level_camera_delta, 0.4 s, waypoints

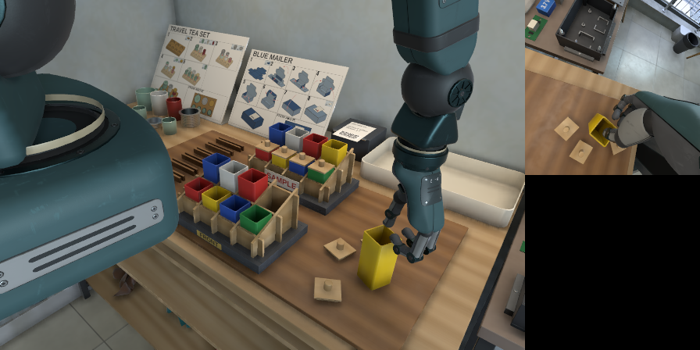R 202 361 458, -25 80 55, 33 60 -73, 10, tips 16 45 123, 24 69 102, 4 71 109. Base. Camera 498, 0 51 86, 100 0 0

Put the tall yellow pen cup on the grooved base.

R500541500500500500501t500500500i500501500m500501500
